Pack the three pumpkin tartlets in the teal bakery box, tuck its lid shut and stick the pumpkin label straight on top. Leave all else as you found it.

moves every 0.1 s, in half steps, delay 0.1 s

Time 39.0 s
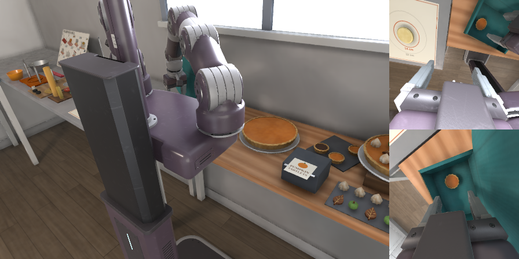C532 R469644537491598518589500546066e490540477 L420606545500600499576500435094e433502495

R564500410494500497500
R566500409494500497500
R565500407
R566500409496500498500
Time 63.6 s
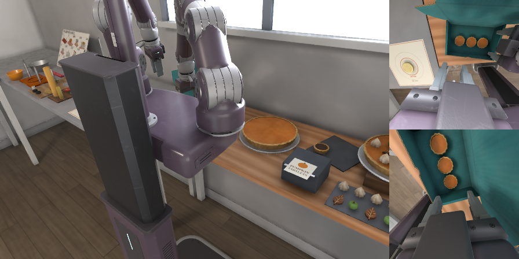C532 R484641520497599513585496552035e498528467 L456612540504598519544516412034e443501487

R570462435520490498500 L573508487513530493500
R570462435520490496500 L547504491516530494500
R570462435519490492500 L524500496516528498500
R570462435519492490500 L510498499518528500500
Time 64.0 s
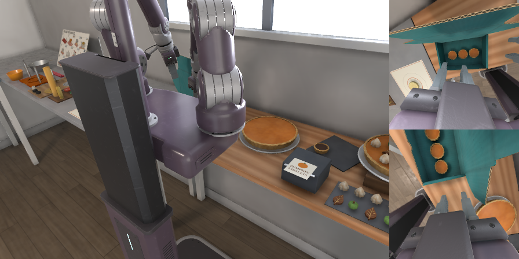C532 R499633506497596529581486557034e507516452 L469614539512595528524524406034e445502485

R568464437519492488500e530482395 L504498500518528502500e502492504
R569466441519492488500e523500379 L502496500516524502500e503490506
R554474455515494491500e514498414 L502496500512518503500
R537482470507498491500e508492457 L500498500508512501500
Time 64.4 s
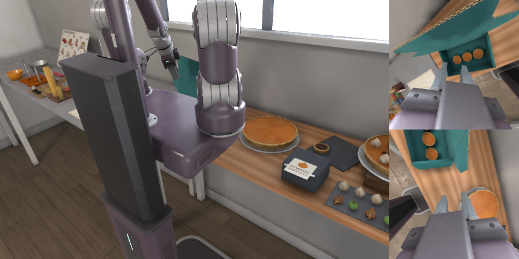C532 R514625493501590544575470559034e512513432 L470614539517591537504537407034e445501485

R528486481503500492500e504490478 L498500502506510501500
R525488484505498491500e502488484 L498500502506508501500
R524488482505498491500e503488486 L500498502506508501500
R526488479505500491500e503488488 L500496500506508501500
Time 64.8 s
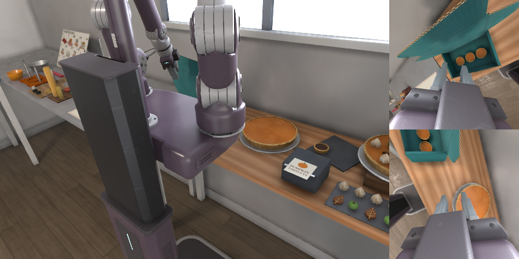C532 R519623490505588547573465559034e513511427 L470614539519590540498541409034e445501485

R524488480507500491500e503488490 L500498500508512503500
R526488479507498491500e505488489 L502498500515518505500e500504496
R520490482505498491500e503490492 L502496502517520506500
R511494489504498496500e502496498 L500498502515518505500
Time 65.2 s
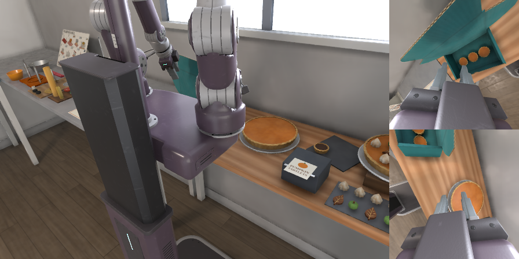C532 R524620485509585551570458558034e513508425 L470613540521587545487548413034e445501484

Re502500500 L500500500508512503500
hold
R500500500
hold
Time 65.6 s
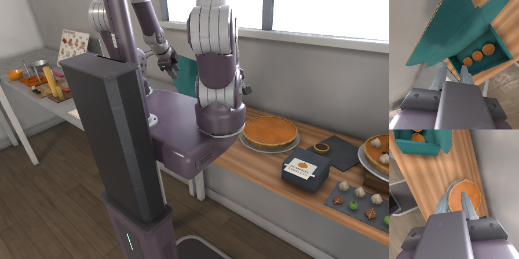C532 R525620485510585552569456558034e513508425 L470613540522585548479552417034e445502484

hold
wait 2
B495504497
B487511492
B477519486
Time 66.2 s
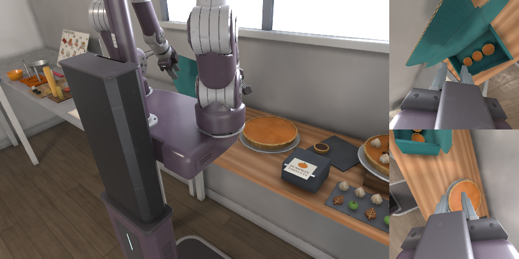C532 R524620484510585552570457557034e510508424 L470614540522585548479552417034e442502484

B469526480
B461532475
B456537472
B453540470
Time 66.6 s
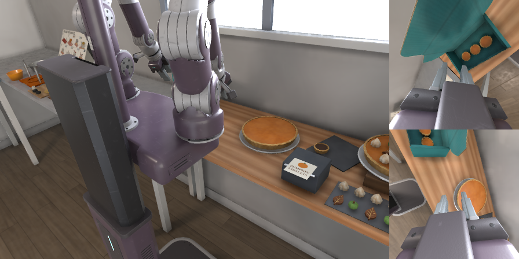C532 R508620477514585551573456553034e489508417 L457613536526585546474552419034e425502482

B452541469
B452540470
B456537472
B461533475
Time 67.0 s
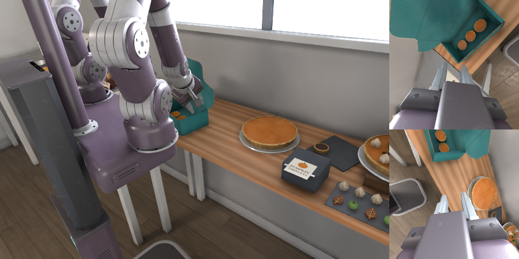C532 R485620469518585550577456546034e461508412 L440613532530585544466552422034e404502482

B467528479
B475521484
B485512490
B494505496
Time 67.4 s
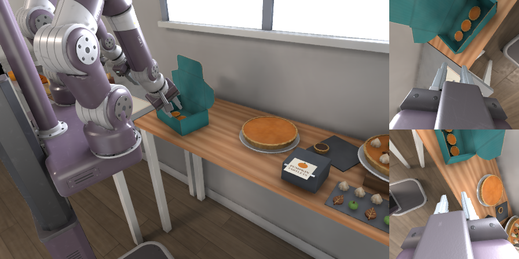C532 R469619465522585549580456541034e446508409 L428613531533585542462552424034e392502482

hold
hold
hold
hold
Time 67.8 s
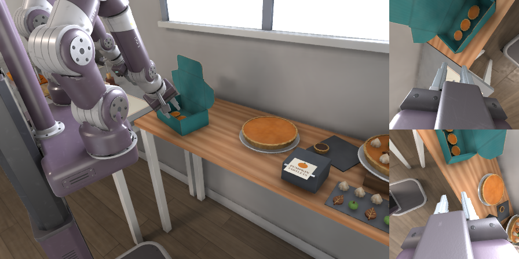C532 R470620465521585549580456541034e446508409 L429614531532585542462552424034e392502482

R496498500 L496498500
R505498512500498502500e511498515 L505500508496504498500e500500502
R516498523499498506500e509498513 L512500519492506501500e512498525
R525500534499496510500e506504501 L515502529490508501500e522492546
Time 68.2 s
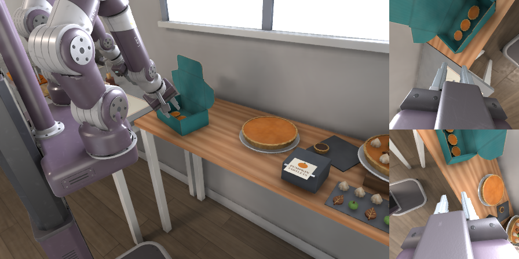C532 R471619468519585549581458542034e447508411 L430613533534586538460550423034e392502485

R528500538499496510500 L519504530488510501500
R528498538497496510500 L519504530488510499500
R526498542499494510500e528488538 L517502533488510499500e517500547
R528498542499494512500 L517502535488510499500
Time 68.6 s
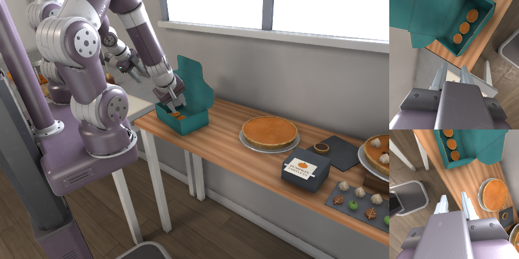C532 R476619475511587548582465545034e454508420 L434615539536589529455543422034e398501497

R528496538499494512500e556484565 L517500531488512499500e506502524
R528498540499494512500 L519500530486512499500
R530500543499494512500 L519500532486512499500
R528496544499496510500 L519500532486512499500
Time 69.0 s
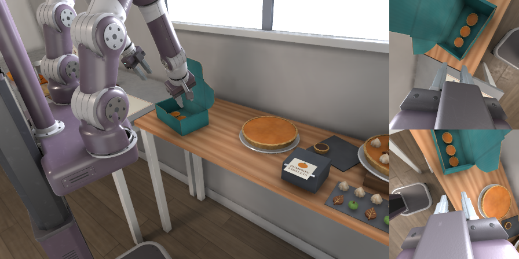C532 R483620486500588547583474550034e465507431 L438615547538591514447534422034e400504505

R528494542499496510500 L517500531486510501500
R528494542499494512500 L515500529486510501500
R530494543499494512500 L519500532486512499500
R542494558500492516500 L528500545482516498500
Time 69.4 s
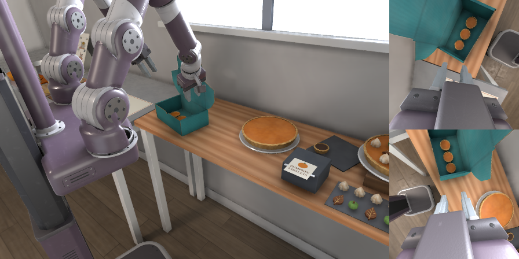C532 R489619495491589545583481553034e470512436 L442616554538592502442526423034e402509514

R551496575498492520500 L534502559476520498500
R558502581498492520500 L536504565472522501500
R556506577498492516500 L538504565472522501500
R541510554501496510500 L542506560476520498500
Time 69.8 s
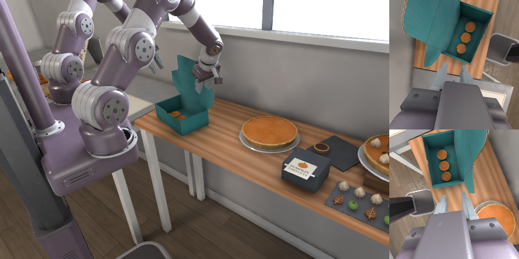C532 R501620514474587541581496559034e481528445 L450617569536590475429509430034e407525530

R525510532 L547510554480516498500
R511504513 L543510532488510497500
R502498502 L534510515
L520506502
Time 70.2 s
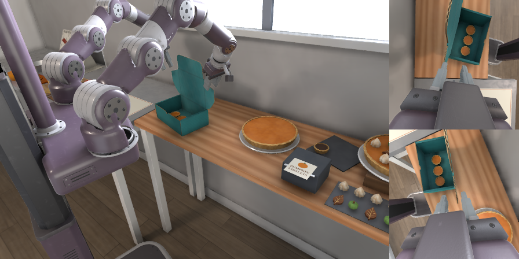C532 R505621519473587542581497559034e484533448 L459620578533587463423502436034e413545540

R498496496500500500500 L508500497
hold
hold
hold
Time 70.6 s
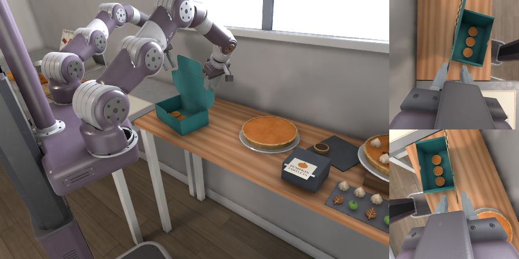C532 R505621519473587542581497559034e484534448 L460620578534586463423503436034e413546540

hold
L500496496
R500498496 L501494494
hold
hold
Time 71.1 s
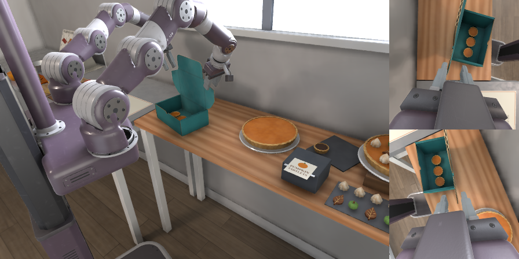C532 R505621519473587542581497559034e484534448 L460620578534586463423503436034e413546540

hold
R498504504498500502500 L504502502498506502500
R495512511 L510508503498510502500
R493522515498500502500 L516520498498510502500
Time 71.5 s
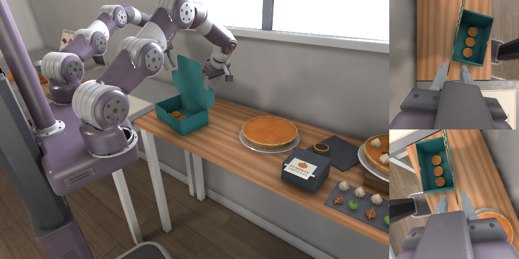C532 R504623520472587541581498559034e484536449 L461621579532586461421502439034e415551541

R489530515498500502500 L517528490498510502500
R489528511500500502500 L515530487498506502500
R491520507 L511526485
L505514487
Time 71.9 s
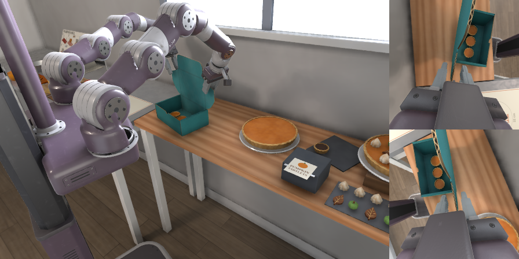C532 R502629523471587540581500559034e484541453 L465627577529586459418500442034e418558542

R498500498
hold
R500498498500500500495 L498498496502500500495
hold
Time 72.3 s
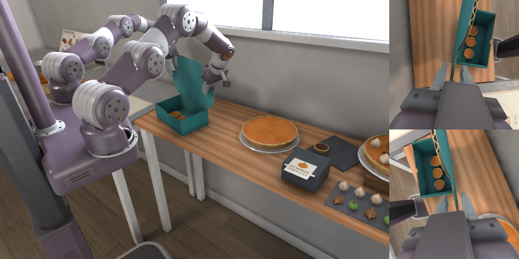C532 R502629524471587540581500559029e484541453 L465628577529586459418500442029e418558541

R500498496500500500495 L500496496500500500495
hold
R498498496500500500495 L497498494500500500495
hold
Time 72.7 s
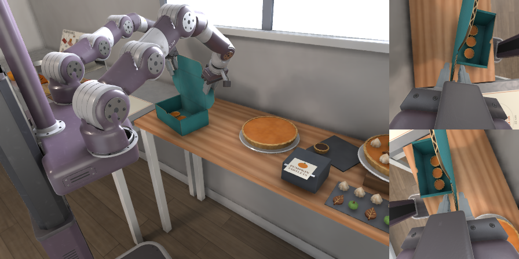C532 R502629524471587540581500559019e484541453 L464628577529586459418500442019e418557541

R500498496500500500495 L500498496500500500495
L500496496
R500498496500500500496 L500496496500500500496
hold
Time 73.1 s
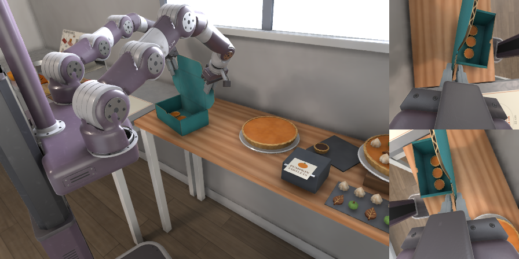C532 R502629524471587540581500559010e484541453 L465628577529586459418500442010e418558542

R498498498502500500497 L498498496502500500497
hold
R500498496500500500497 L500498496500500500497
hold
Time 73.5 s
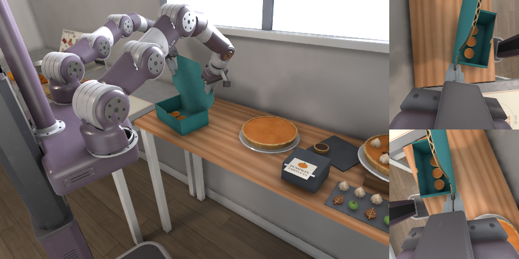C532 R502629524471587540581500559006e484541453 L465628577529587459418500442002e418558541

hold
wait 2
L497498494500500500505
hold
hold
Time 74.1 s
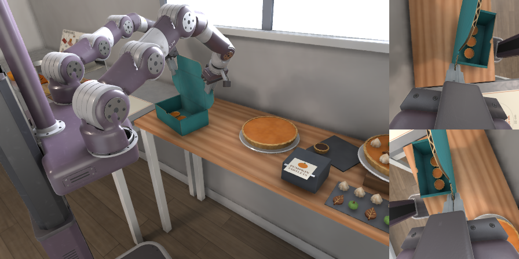C532 R502629524470587540581500559006e484541453 L465628577529587459418500442002e418557541

hold
R500498496
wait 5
R499498494500506500500 L497498494500496500500
R497498494500512500500 L497498494500490498500
R493498493502520498500 L493498493500480498500
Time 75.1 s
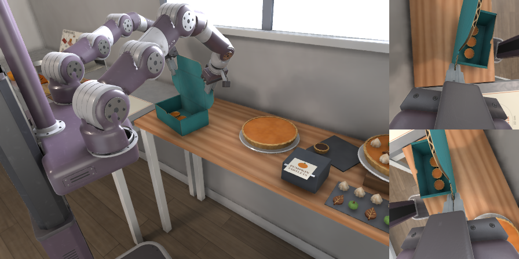C532 R502629523472587541583500556006e484540452 L464628577530587460420500440002e417555541

R489498491502528498500 L491498489502470496500
R487498491504532498500 L489498489502466496500
R487498493504534498500 L489498487502466496500
R487498493504536498500 L491498487502464496500
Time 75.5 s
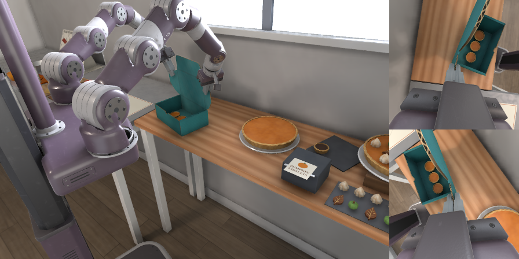C532 R500629522485586549594497535006e480533451 L462628575541586470437503422002e413542538

R485498493504536498500 L491498487502464496500
R485498495504536498500 L493498487501464494500
R485500495506536497500 L493498485501464494500
R484500496506536497500 L493498485499466494500
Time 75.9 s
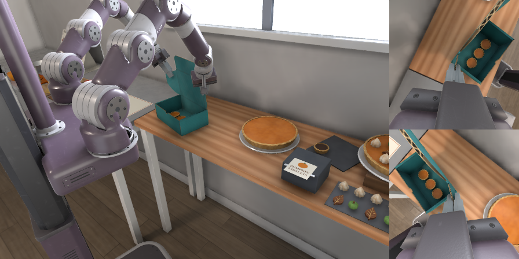C532 R498629521501584554600494508006e474527450 L461628573551584484462506408002e410533534

R484498498506534497500 L494500484499466494500
R488500497504530498500 L497500486500472496500
R488500497504524498500 L497498486500478496500
R490500497504522500500e480500506 L499498488502480496500e499494492
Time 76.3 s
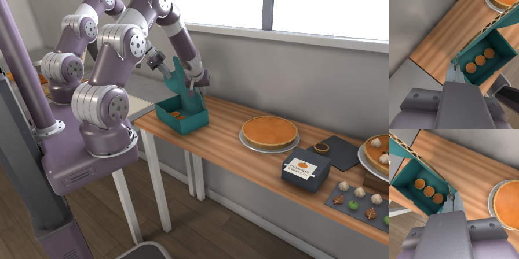C532 R495630521515583554599492485006e468526451 L459629571557582496484507402002e408528531

R488500499504522500500e483496512 L501498488500478496500e499492486
R488500501506522499500e479498512 L501500490500478496500
R488500501506524497500e479500510 L499498488499476494500
R488498503506528497500e477502514 L499498486499472494500
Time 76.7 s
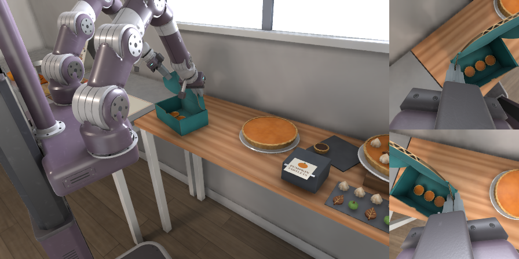C532 R493630520525581553594493467006e464526452 L459629569559581507502507400002e408525528

R488498503506532499500 L501500486499470494500
R490498503508534499500 L503500486499468492500
R492498503508536499500 L502500484497466492500
R492498505508536499500 L502498484497466492500
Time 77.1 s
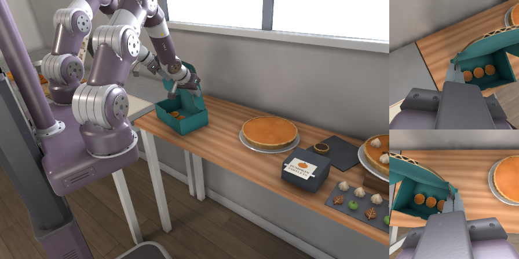C532 R491631520538579548583495444006e458526456 L458629567558578521528505404002e409523524

R490498505508536499500 L505498485497466492500
R491498507508534499500 L505500485497466492500
R490498505510534499500 L505500485497468490500
R488502501513530493500 L502504482501472486500e513506491
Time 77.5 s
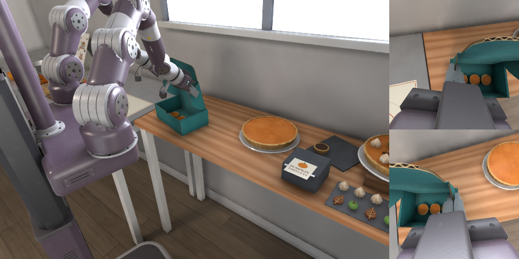C532 R489631521550576541565498424006e452529460 L458630564555576535552501415002e411523519

R484506498517526486500 L496506480508476479500e513516505
R479510492522516478500e479516514 L488512483513486473500e506534516
R477514488523506472500e462540528 L483516486519494470500e499552528
R477516488523502470500e461552532 L481518486521498470500
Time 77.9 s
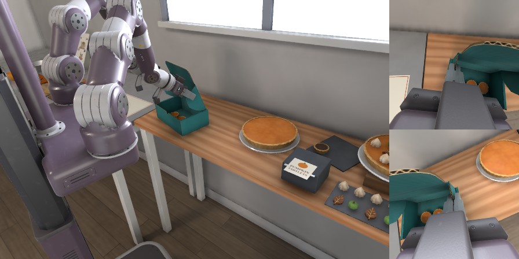C532 R484635519567560544554501416006e445535464 L455633560564559550563498422002e412529522

R479518490523500470500e463560534 L483522486521500470500
R481520490523500470500e465570533 L485524485521502470500
R481524490523500468500e463580532 L485524485523500472500
R483524490521498470500e466586527 L487524487521500472500e498558516
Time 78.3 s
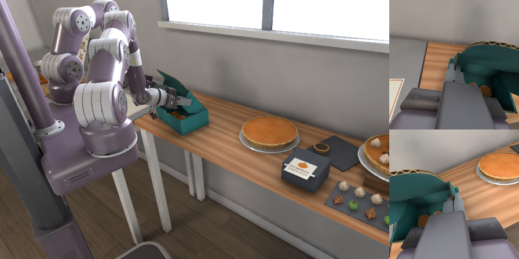C532 R481639517577538551554503416006e437550471 L451638558573538556562497422002e411547530

R485522489519498472500e481548514 L489524487519500472500e488600525
R487518489516500476500 L491518489518502476500
R491512495512500483500 L493512493513500485500
R496504496507500491500 L498504496507500493500
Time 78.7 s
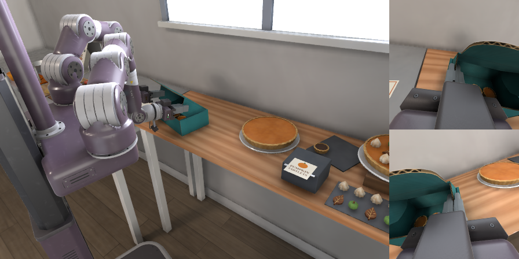C532 R478643515581519555555504417006e432564474 L449642557578519559561495421002e409564534

hold
hold
L502498498500498500520
hold
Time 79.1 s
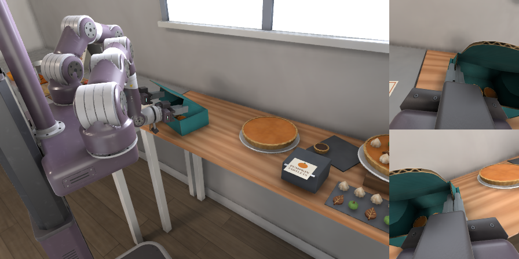C532 R478644515581518555555504417006e432565474 L449643556578518560561495421021e409565534

L500498498
hold
hold
L489496489
L478492482
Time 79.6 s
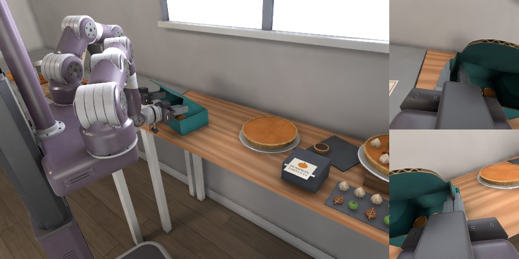C532 R478644515581518555555504417006e432565474 L448642555578518560562495421022e408565534

L465490487
L456490500502502500500
L462492522500506502500
L476490540499512506495
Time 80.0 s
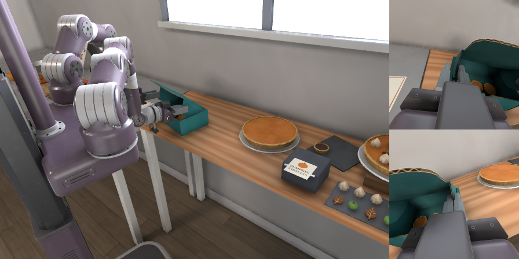C532 R478644515581518555556504417006e432565474 L441641556579518559560496420022e398564537

L498486542495520513500
L520482536494526517495
L529480531492528517500
L531480529492530519497
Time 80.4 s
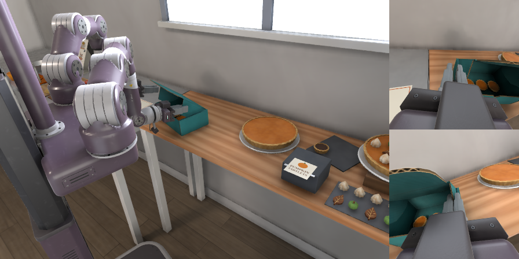C532 R478644515581518555556504417006e432565474 L443638565586529543545497411012e393552538

L531480527494530519500
L533480525494530519497
L534486519492530519500
L536490515492530519500
